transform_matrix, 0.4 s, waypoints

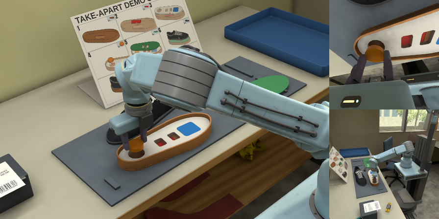R 537 210 69, 0 0 -100, -10 -99 0, 41. Base. Camera -282 761 812, 66 -51 -56, -64 -77 -6
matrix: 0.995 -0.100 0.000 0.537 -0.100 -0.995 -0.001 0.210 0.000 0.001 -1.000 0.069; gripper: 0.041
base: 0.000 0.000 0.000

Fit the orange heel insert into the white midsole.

matrix: 0.995 -0.101 0.000 0.538 -0.101 -0.995 -0.001 0.210 0.000 0.001 -1.000 0.066; gripper: 0.032
